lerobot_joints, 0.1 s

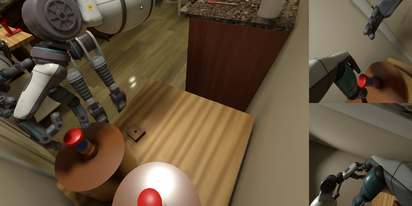R joints -30 13 18 138 88 -22 41, 411 -247 374, 56 80 21, 83 -54 -15, 119, tips 21 -14 152, 30 130 154, 6 130 155. L joints 76 17 -80 101 57 -57 -12, 616 -222 311, 38 0 -93, -2 100 -1, 35, tips 20 -19 153, 21 -95 154, 8 -54 88. Torso joints 568. Base. Camera 916 -162 628, -52 36 -77, 67 74 -11
{"right_j1.pos": -29.7, "right_j2.pos": 13.4, "right_j3.pos": 17.8, "right_j4.pos": 138.3, "right_j5.pos": 88.1, "right_j6.pos": -21.9, "right_j7.pos": 41.2, "right_grip.pos": 100, "right_thumb_x.pos": 21.3, "right_thumb_y.pos": -13.6, "right_thumb_z.pos": 151.9, "right_index_x.pos": 29.9, "right_index_y.pos": 129.6, "right_index_z.pos": 153.6, "right_middle_x.pos": 5.8, "right_middle_y.pos": 130.3, "right_middle_z.pos": 154.5, "left_j1.pos": 76.2, "left_j2.pos": 17.5, "left_j3.pos": -79.8, "left_j4.pos": 100.7, "left_j5.pos": 57.0, "left_j6.pos": -56.6, "left_j7.pos": -12.4, "left_grip.pos": 30, "left_thumb_x.pos": 20.5, "left_thumb_y.pos": -19.0, "left_thumb_z.pos": 153.3, "left_index_x.pos": 21.4, "left_index_y.pos": -95.3, "left_index_z.pos": 154.4, "left_middle_x.pos": 8.4, "left_middle_y.pos": -53.8, "left_middle_z.pos": 87.7, "t1.pos": 568.2, "forward.pos": 0.0, "left.pos": 0.0, "turn_left.pos": 0.0}

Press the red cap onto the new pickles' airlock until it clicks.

{"right_j1.pos": -29.7, "right_j2.pos": 13.4, "right_j3.pos": 17.8, "right_j4.pos": 138.3, "right_j5.pos": 88.1, "right_j6.pos": -21.9, "right_j7.pos": 41.2, "right_grip.pos": 100, "right_thumb_x.pos": 21.2, "right_thumb_y.pos": -13.5, "right_thumb_z.pos": 151.9, "right_index_x.pos": 30.0, "right_index_y.pos": 129.5, "right_index_z.pos": 153.6, "right_middle_x.pos": 5.7, "right_middle_y.pos": 130.2, "right_middle_z.pos": 154.5, "left_j1.pos": 77.1, "left_j2.pos": 17.3, "left_j3.pos": -79.2, "left_j4.pos": 100.8, "left_j5.pos": 58.5, "left_j6.pos": -57.7, "left_j7.pos": -12.5, "left_grip.pos": 27, "left_thumb_x.pos": 21.5, "left_thumb_y.pos": -24.0, "left_thumb_z.pos": 153.3, "left_index_x.pos": 21.4, "left_index_y.pos": -94.3, "left_index_z.pos": 154.4, "left_middle_x.pos": 8.4, "left_middle_y.pos": -54.8, "left_middle_z.pos": 92.7, "t1.pos": 568.3, "forward.pos": -0.1, "left.pos": 0.0, "turn_left.pos": 0.0}
